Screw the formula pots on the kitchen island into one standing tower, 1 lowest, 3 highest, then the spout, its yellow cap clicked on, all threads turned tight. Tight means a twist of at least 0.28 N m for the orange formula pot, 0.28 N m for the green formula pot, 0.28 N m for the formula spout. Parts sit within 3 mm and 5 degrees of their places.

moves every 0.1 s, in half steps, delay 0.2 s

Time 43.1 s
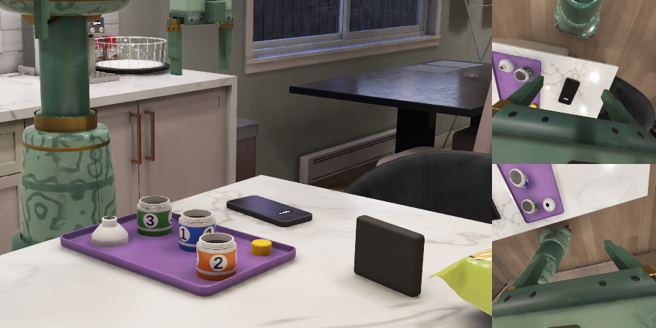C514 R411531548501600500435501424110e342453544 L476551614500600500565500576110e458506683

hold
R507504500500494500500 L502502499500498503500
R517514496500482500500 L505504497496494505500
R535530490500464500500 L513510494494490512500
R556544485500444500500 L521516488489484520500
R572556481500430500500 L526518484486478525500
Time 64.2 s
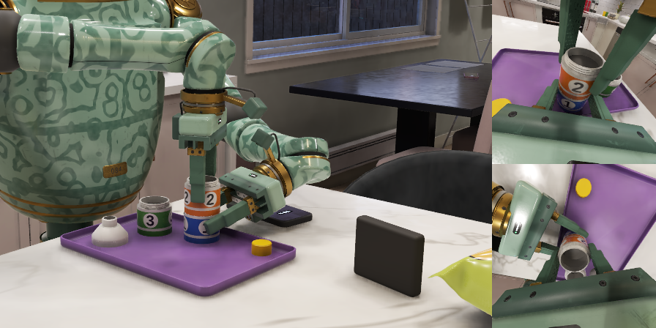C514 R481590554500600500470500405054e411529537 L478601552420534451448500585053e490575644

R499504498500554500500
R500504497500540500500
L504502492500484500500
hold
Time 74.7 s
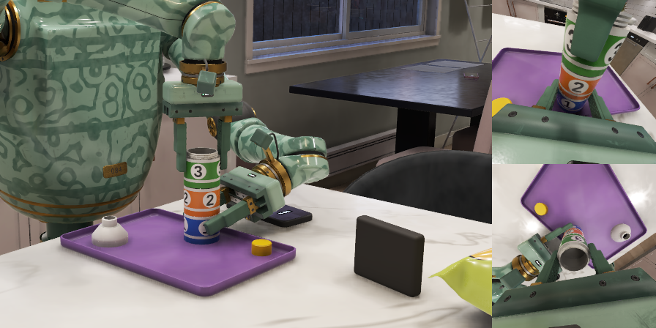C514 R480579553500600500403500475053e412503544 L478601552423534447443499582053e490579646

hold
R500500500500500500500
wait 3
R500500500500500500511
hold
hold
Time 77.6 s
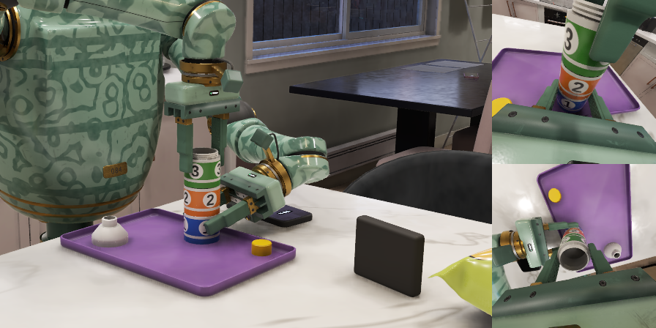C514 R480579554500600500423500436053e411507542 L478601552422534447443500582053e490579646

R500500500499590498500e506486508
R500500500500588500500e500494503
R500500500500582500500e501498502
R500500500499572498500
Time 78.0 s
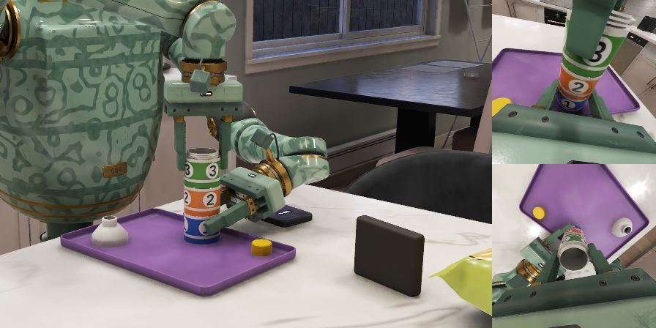C514 R481579554500600500400500493053e412504543 L478601552422534447443500582053e490579646

R500500500499554498500
R500500500498536501500
hold
hold
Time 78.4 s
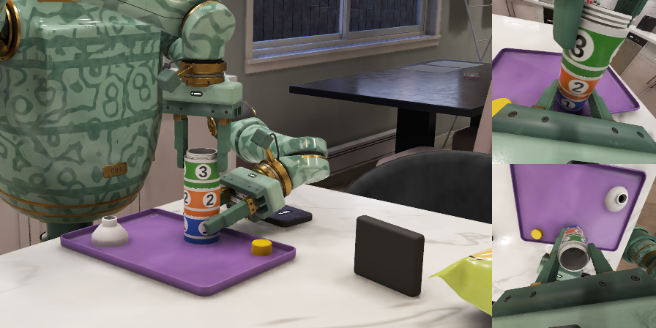C514 R481579554500600500407500538053e412502544 L478601552422534447444500583053e490578646

R500500500500512500500
R500500500500520500500
R500500500500516500500
hold
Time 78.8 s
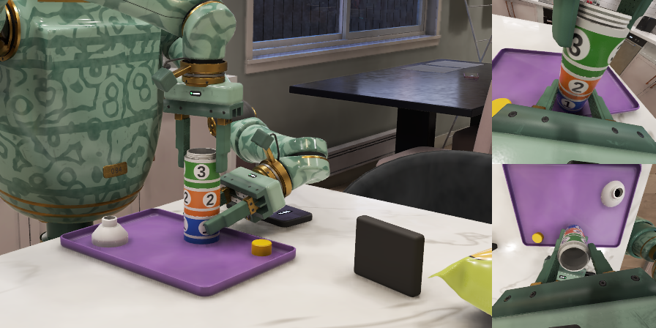C514 R481579554500600500410500544053e412501545 L478601552421534448445499583053e490577645

hold
R500500500500500500500
hold
hold
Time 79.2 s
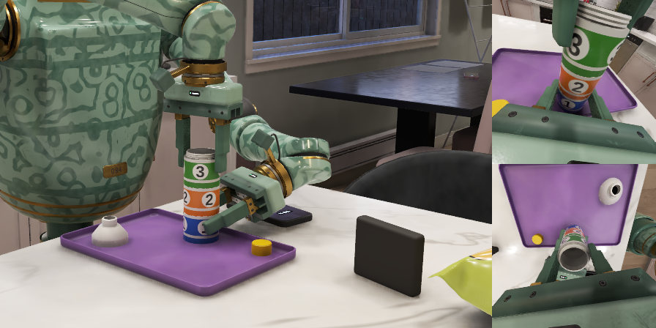C514 R481579554500600501411499546053e412501545 L478601552420534450446499584053e490577645

hold
R498498501500504500521
hold
hold
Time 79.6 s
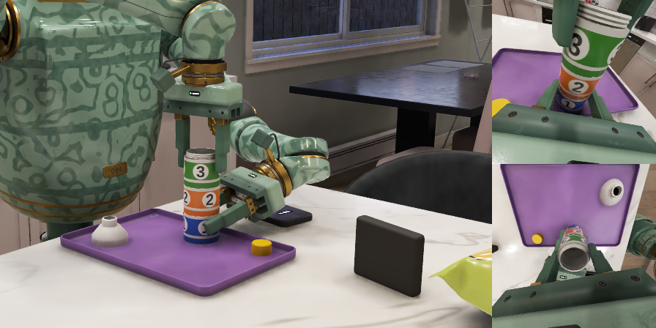C514 R481579554500600500411500545062e412501545 L478601552422534448445500583053e490578645

R501500502
hold
R499488498498494501500
R498470497498474501500
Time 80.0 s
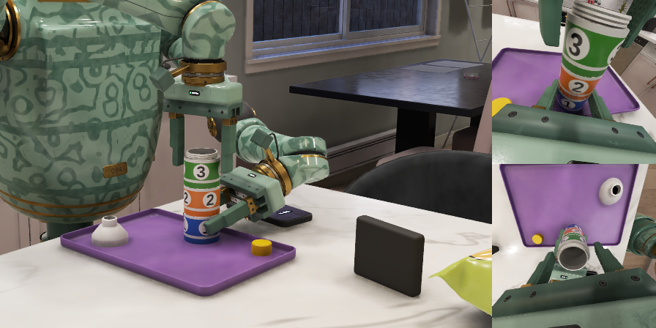C514 R481579554500600500411500546074e412501545 L478601552423534447443500582053e490579646

R490440497500446500500
R475414496500422500500
R444428491500410500500
R413466488501406502500
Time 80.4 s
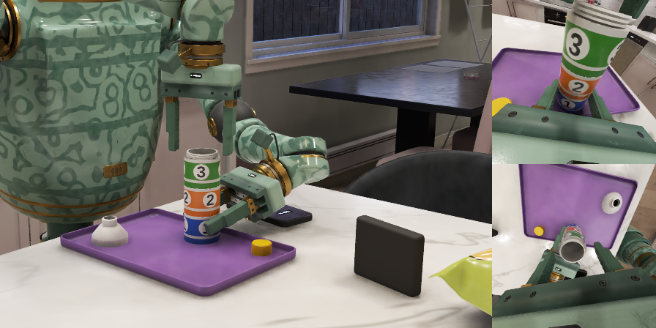C514 R478567553500600500401500512074e408498544 L478601552422534447443500582053e490579646

R398512484501406502500
R398546484501406502500
R409574486501406502500
R426590489500408503500
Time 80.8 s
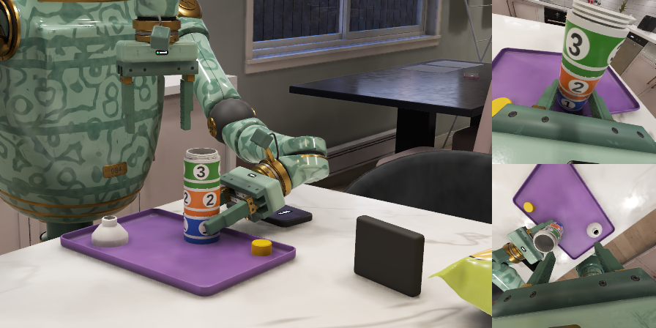C514 R459567550501600500416501446074e388505535 L478601552423534447443500582053e490579646

R447598494500408503500
R465596495500408503500
R482574498501422502500
R493548500501442502500
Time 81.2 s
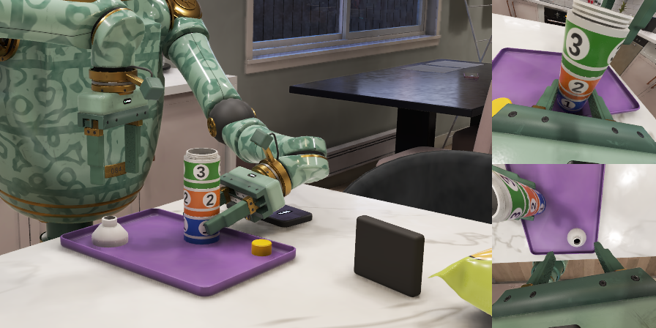C514 R447587548500600500469500405074e378521530 L478601552423534447443500582053e490579646

R498524501500466500500
hold
hold
R500514500
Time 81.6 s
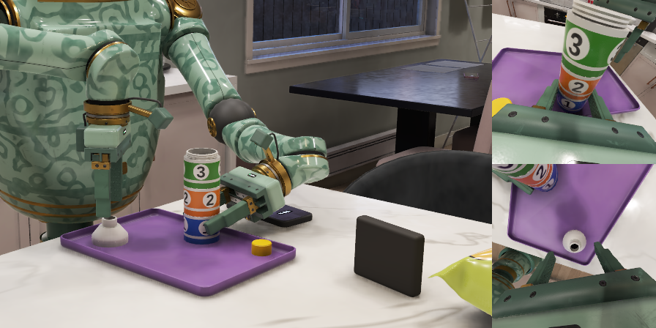C514 R446593548500600500497500400074e377527529 L478601552423534447443500582053e490579646

R500530500
R500544500
R499546498
R497538500
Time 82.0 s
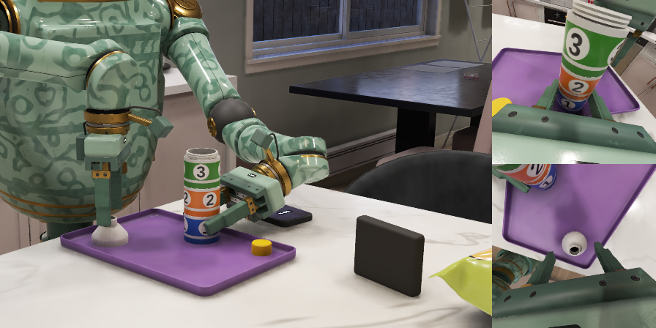C514 R446599548500600500497500400074e378529529 L478601552423534447443500582053e490579646

R498526501
hold
R500504500
R500500500
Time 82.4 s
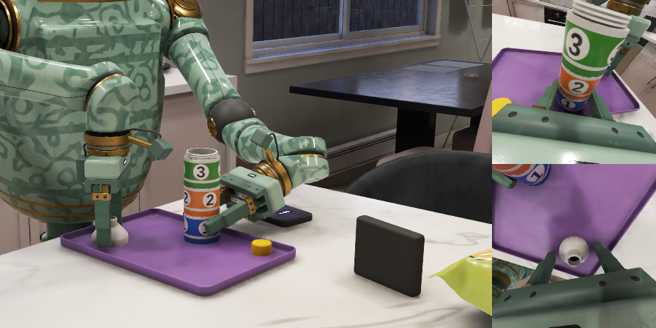C514 R446605548500600500497500400074e378533529 L478601552423534447443500582053e490579646

hold
R500498500500500500467
hold
hold
hold
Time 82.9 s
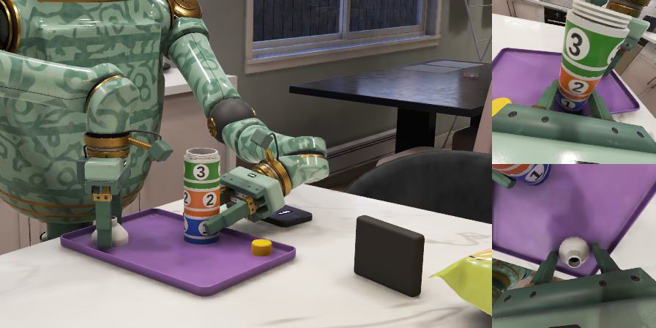C514 R446605548500600500497500400053e378533529 L478601552423534447443500582053e490579646

R498498501500496500500
R498490501500476500500
R500480500500452500500
R503462500501424502500
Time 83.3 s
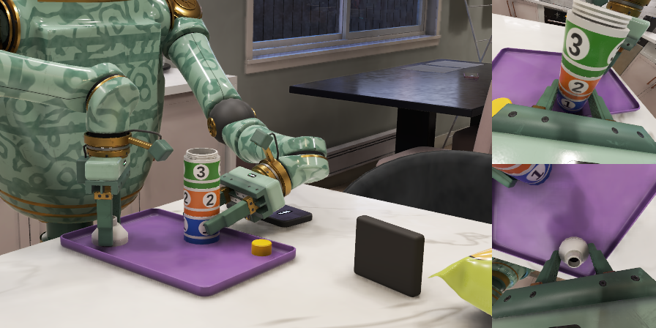C514 R446605548500600500504500400053e378533529 L478601552423534447443500582053e490579646

R504448502501402502500
R507440503500394500500
R508436501500390500500
R511436502501388502500
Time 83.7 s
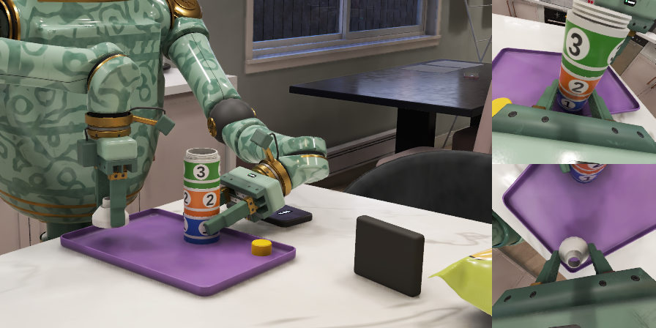C514 R447595548500600500564500423053e377530529 L478601552423534447443500582053e490579646

R517438503501390502500
R522440504500390500500
R527442503500390500500
R532444507500390500500
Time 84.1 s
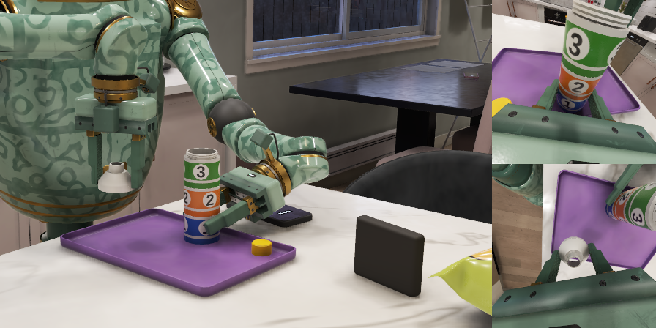C514 R450581549500600500600500495053e380528529 L478601552423534447443500582053e490579646

R540448508500390500500
R546456509500390500500
R551464510500390500500
R556470509500390500500
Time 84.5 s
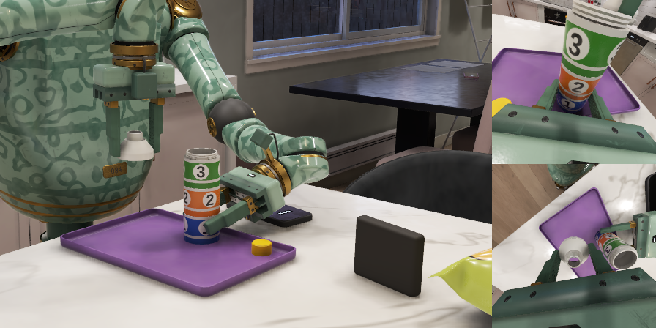C514 R458570550500600500572500569053e390527531 L478601552423534447443500582053e490579646

R559476510500390500500
R560482512500390500500
R560488512500390500500
R554500511500388500500e556522524
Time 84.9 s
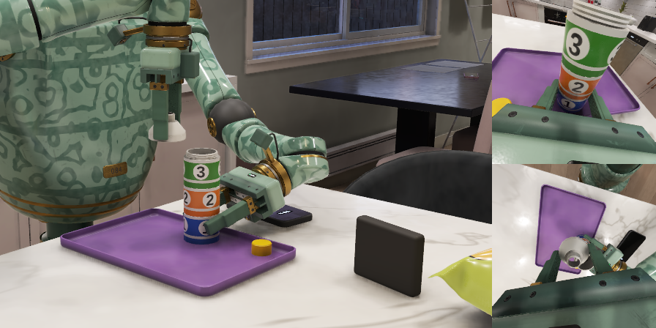C514 R471565552499600500499500600053e404530534 L478601552423534447443500582053e490579646

R546512509500392500500e545526522
R528518505500412500500e529534516
R511516502500438500500
R501510502502466499500
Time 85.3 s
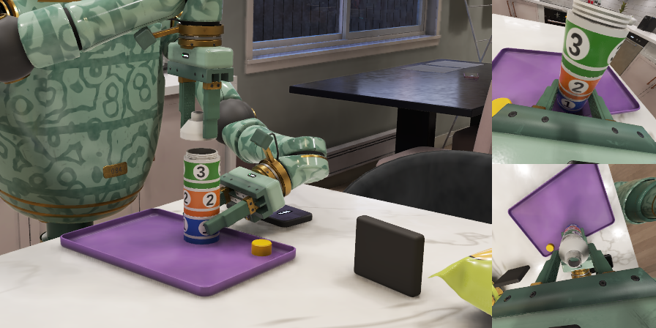C514 R480566554499600500431500572053e414535539 L478601552423534447443500582053e489579646

hold
R500500500
hold
R500500500
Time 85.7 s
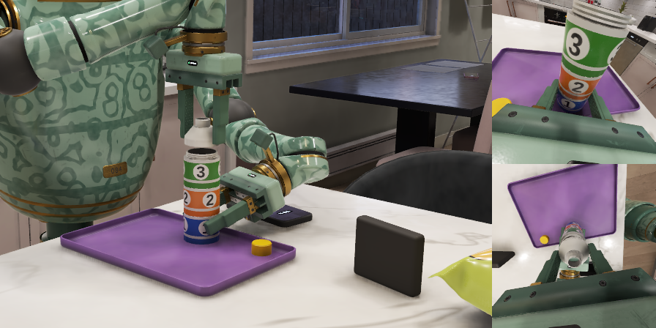C514 R481568554500600500421500561053e414538539 L478601552423534447443500582053e490579646

R499506498
R498514497
R498518497
R499516498
R498512501
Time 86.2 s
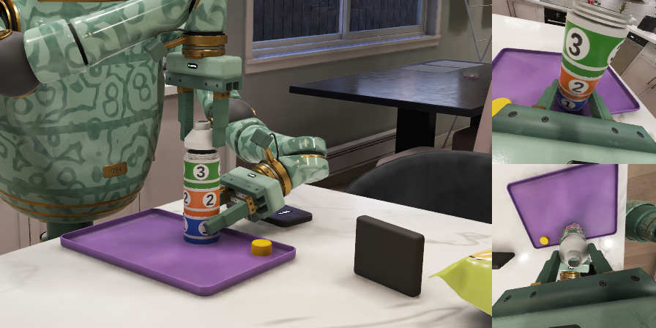C514 R480570553500600500421500561053e414540539 L478601552423534447443500582053e490579646

R498506501497504500500
R498504501498530501500
R500504500500560500500
R499504498500588500500
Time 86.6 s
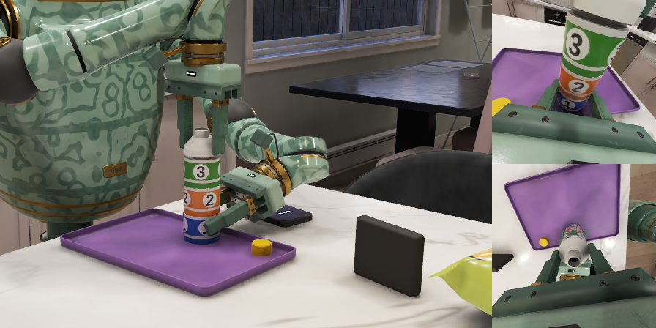C514 R480572553500600500426500567053e414540539 L478601552423534447443500582053e490579646

R498504501498606501500
R498504501497614500500
R498504501497614500500
R500504500500614500500
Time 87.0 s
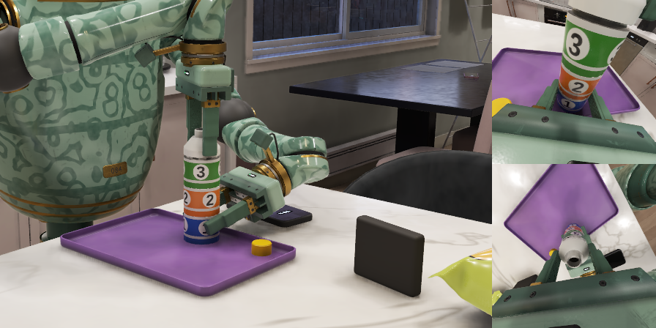C514 R480572553500600500489500599053e412534537 L478601552422534447443500582053e490579646

R500504500500614500500
R500504500498616501500
R498504501498616501500
R498504501498614501500
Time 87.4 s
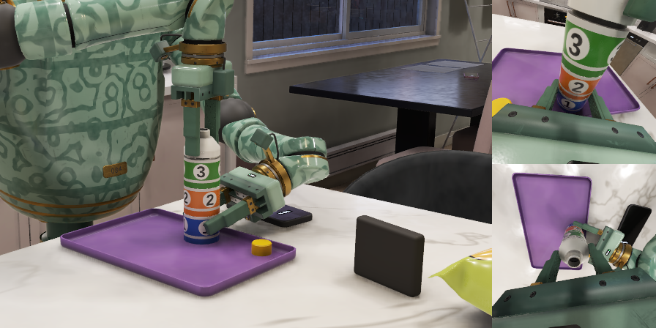C514 R480572553500600500558500582053e410526537 L478601552422534447443500582053e490579646

R500504500500614500500
R500504500500616500500
R500504500498616501500
R500502500498614501500
